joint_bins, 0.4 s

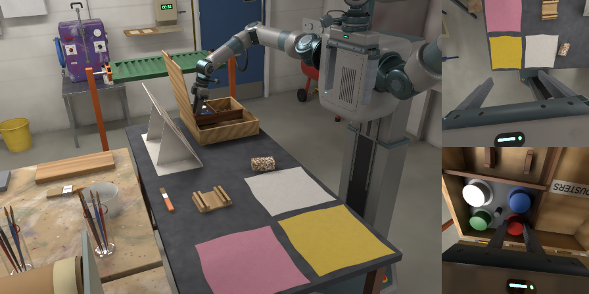R joints 52 93 -72 107 -101 56 24, 466 -630 54, 26 -4 -96, 11 99 -1, 43. L joints 170 46 -139 126 -41 82 -127, 370 272 441, 0 0 -100, 0 -100 0, 128. Torso joints 752. Base. Camera 1091 976 791, -38 -80 -47, -89 45 -4

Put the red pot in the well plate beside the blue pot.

128 128 128 128 128 128 128 115 128 128 128 128 128 128 128 255 128 128 128 128
